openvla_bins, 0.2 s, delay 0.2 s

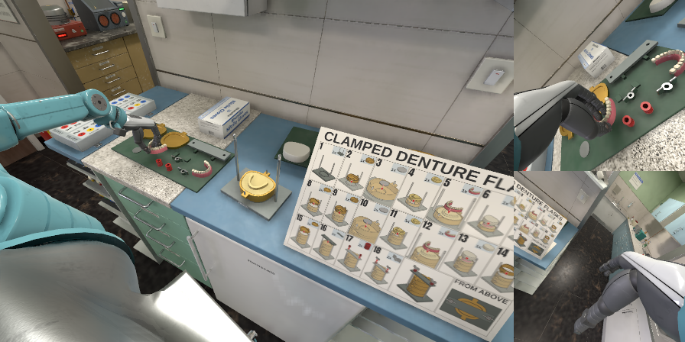R 490 224 -97, 0 72 70, 64 -54 55, 96, tips 15 -12 123, 21 106 124, 4 106 125. L -352 -80 749, 0 72 69, -48 61 -63, 13, tips 15 -30 125, 24 -59 125, 7 -58 125. Base. Head 40 44. Camera 527, 0 -72 -70

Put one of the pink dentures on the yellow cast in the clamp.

128 128 128 128 128 128 255 128 128 128 128 128 128 128 128 128 164 123 120 128 128 128 0 128 128 128 128 128 128 128 128 128 128 128 128 128 128
